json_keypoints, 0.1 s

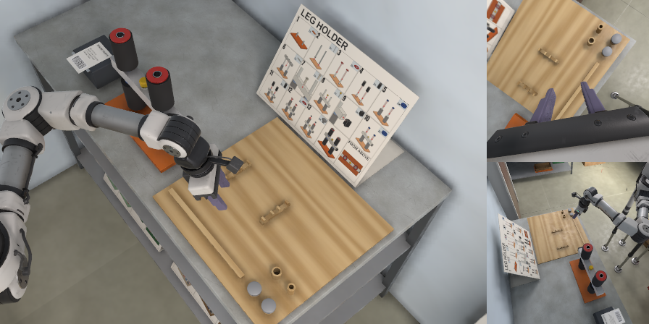R 700 -93 985, 23 -24 -94, -72 -69 0, 48. Camera 324 -583 2039, 37 41 -83, 74 -67 0
{"arm": {"points": [672.2, -63.8, 1098.1, 724.8, -69.3, 985.2, 675.8, -116.1, 985.0]}}

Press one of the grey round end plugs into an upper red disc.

{"arm": {"points": [661.5, -111.5, 1073.1, 714.2, -117.4, 960.2, 664.8, -164.0, 960.0]}}
